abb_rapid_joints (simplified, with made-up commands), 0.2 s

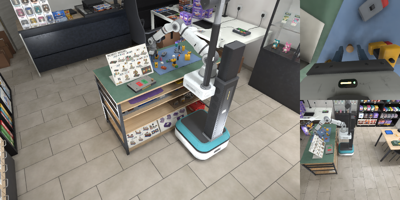R joints -19 54 78 0 48 -20, 673 210 36, 0 0 -100, 63 -78 0, 43. Torso joints 500. Base. Camera -994 1189 1120, 66 -36 -65, -51 -86 -4
MoveAbsJ [-19.0,53.7,77.8,-0.2,48.4,-19.7], v10, fine, tool0;
g_MoveTo 43.1;
Set_torso [499.8];
Set_base [0.0,0.0,0.0];

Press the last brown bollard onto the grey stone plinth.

MoveAbsJ [-19.0,54.7,77.7,-0.2,47.3,-19.7], v60, fine, tool0;
Set_base [0.2,0.0,0.0];
